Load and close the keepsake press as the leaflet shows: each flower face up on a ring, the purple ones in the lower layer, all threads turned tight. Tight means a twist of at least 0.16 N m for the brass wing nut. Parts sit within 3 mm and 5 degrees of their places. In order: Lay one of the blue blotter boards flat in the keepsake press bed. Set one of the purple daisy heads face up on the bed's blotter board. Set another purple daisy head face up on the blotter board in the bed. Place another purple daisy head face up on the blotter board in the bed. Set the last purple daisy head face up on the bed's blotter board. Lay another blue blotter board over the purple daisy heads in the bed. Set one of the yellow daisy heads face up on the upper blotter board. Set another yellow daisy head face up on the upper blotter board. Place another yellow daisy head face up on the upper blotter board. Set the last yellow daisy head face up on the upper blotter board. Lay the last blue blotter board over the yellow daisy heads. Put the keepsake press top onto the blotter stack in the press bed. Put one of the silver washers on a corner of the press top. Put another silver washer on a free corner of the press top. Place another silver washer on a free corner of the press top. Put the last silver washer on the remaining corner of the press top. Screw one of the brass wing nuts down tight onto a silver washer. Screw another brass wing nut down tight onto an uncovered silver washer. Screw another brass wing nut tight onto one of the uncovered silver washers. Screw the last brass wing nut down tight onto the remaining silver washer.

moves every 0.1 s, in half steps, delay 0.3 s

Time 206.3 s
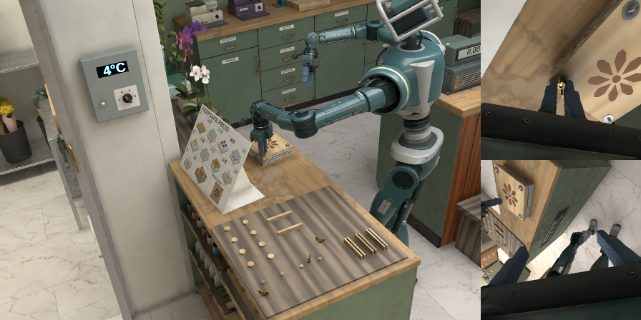C532 R561742783483582445531557576110e646692815 L503775691500600500561500579012e541708628

L500498500500500500500
hold
L500498500500498500531
L500498500500490500500
L500500500500476500500
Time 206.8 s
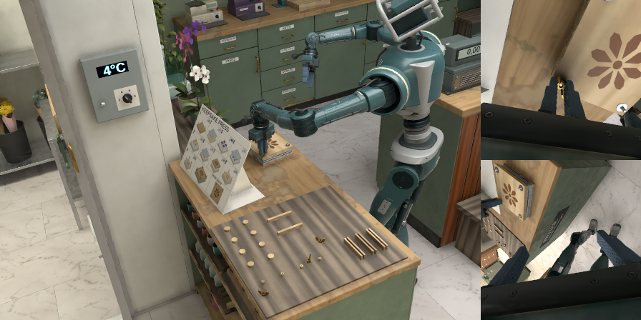C532 R561742783483582445531557576110e646692815 L503775691500600500574500568012e541707629

L500502500500452500500
L500502500500430500500
L502500499500412500500
L502500499499398498500
